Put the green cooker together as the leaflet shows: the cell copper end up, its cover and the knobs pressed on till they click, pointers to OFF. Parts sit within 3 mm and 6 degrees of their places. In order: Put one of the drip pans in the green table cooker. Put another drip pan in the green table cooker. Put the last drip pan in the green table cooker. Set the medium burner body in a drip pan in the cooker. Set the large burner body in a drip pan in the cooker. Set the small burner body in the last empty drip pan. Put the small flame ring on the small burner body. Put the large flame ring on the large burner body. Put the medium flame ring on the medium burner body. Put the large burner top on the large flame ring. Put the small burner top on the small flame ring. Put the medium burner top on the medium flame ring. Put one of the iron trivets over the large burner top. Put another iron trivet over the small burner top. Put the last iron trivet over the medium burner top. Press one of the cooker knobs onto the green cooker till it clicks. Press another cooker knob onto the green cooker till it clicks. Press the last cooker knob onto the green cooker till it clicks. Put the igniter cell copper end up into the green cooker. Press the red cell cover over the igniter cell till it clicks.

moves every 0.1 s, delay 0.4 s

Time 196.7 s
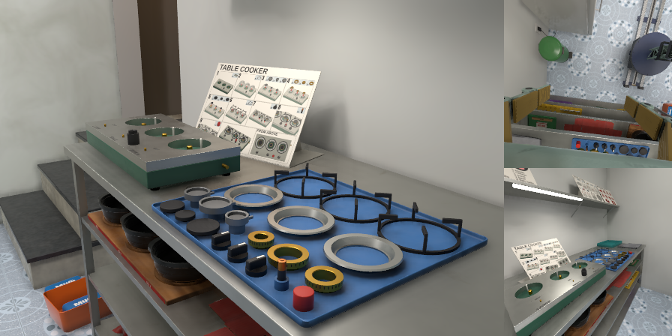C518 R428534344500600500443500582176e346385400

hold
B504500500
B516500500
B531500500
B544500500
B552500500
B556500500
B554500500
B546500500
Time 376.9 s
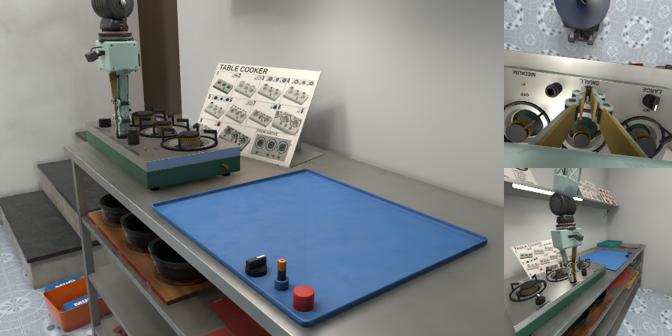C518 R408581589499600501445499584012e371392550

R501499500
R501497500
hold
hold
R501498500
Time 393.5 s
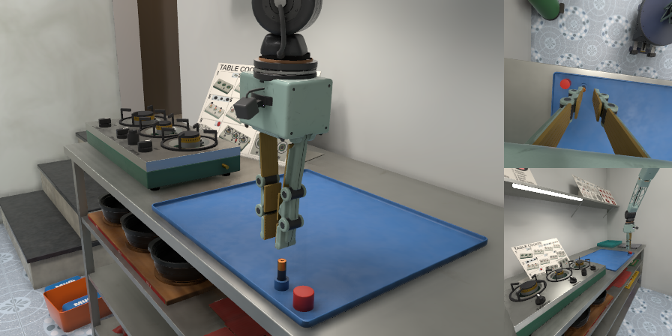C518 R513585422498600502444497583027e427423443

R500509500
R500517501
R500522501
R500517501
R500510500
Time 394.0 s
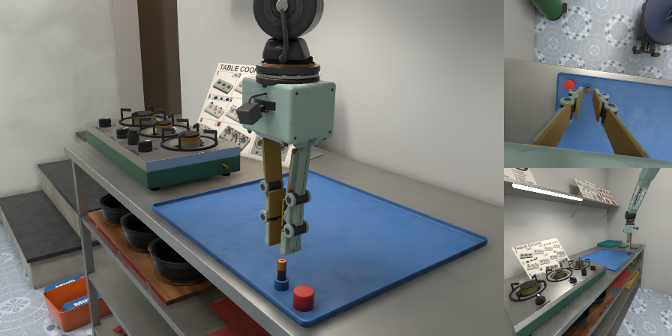C518 R514586420499600501444499583027e428424442

hold
hold
R500499500500500499473
hold
hold
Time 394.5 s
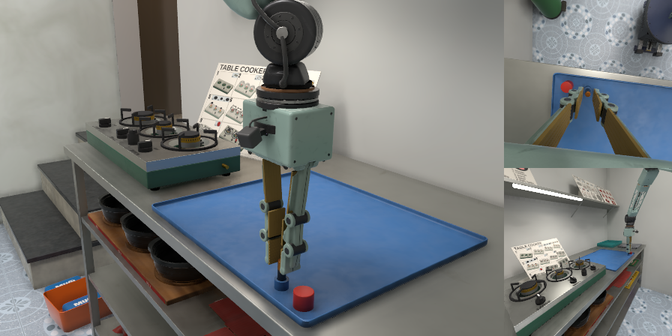C518 R514595421499600500444499583027e431429441

hold
hold
hold
hold
hold
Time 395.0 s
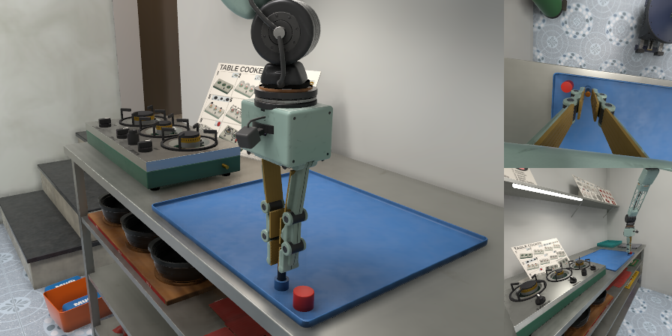C518 R514594421500600500444500583013e430429441

hold
R500495500
R500489500
R499485500
R499485500
R499484502
R497483507500500501500
R489482519
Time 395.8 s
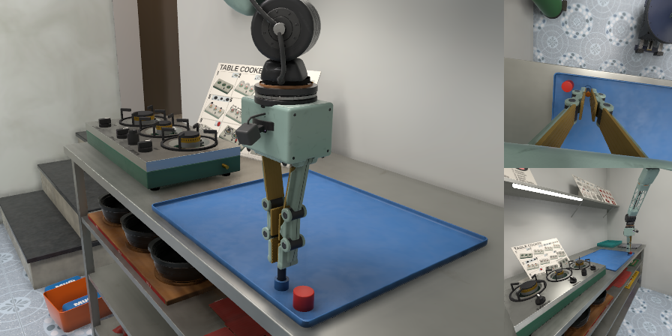C518 R514591421500600500444500583012e429426442

R481482531
R474482541
R471485546
R470488548
R470489549
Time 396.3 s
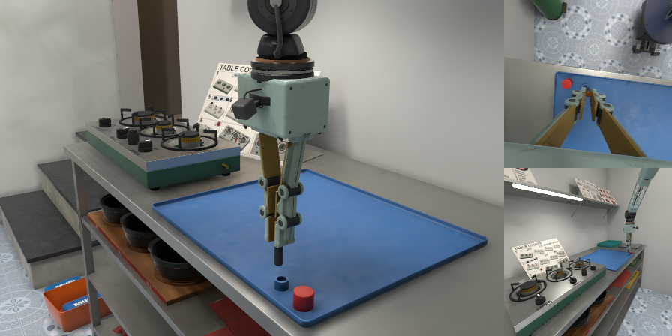C518 R512584424500600501444499583012e425421444

R470491549
R470491549
R470491548
R470492548502501502500
R469493549
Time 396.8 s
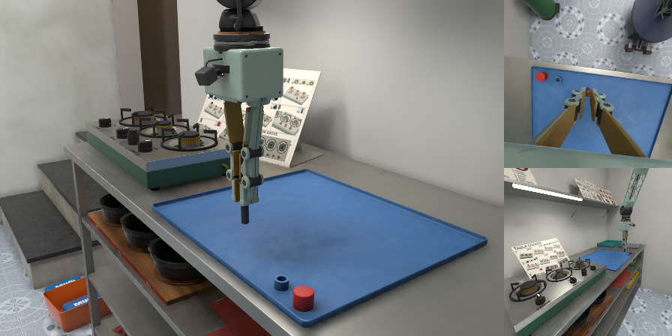C518 R497576447501600499444502583012e415406459

R469493549
R470493549
R470493549501500502500
R470493550
R470493549
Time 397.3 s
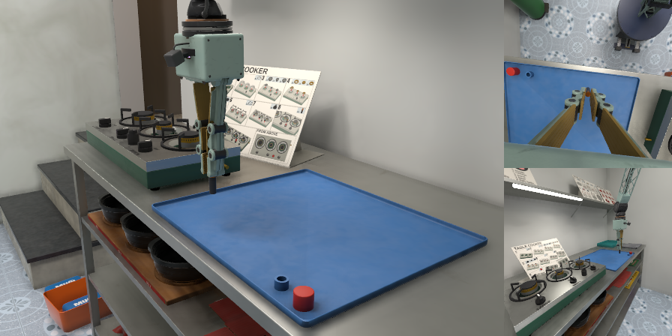C518 R479572475501600499444501583012e404393477

R470493549
R470493549
R470493550
R470493550502501502500
R469493549
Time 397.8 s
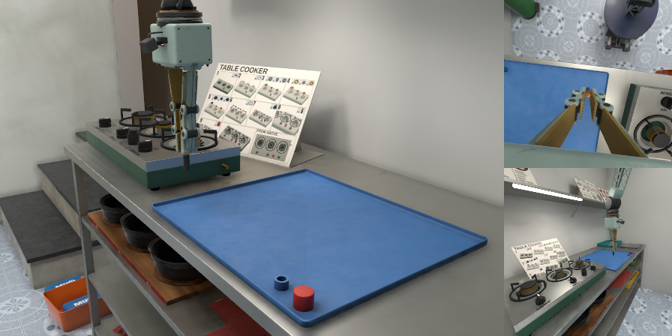C518 R465568498501600499444502583012e396388489

R470493549
R470493549
R470493550
R470494550
R470494550
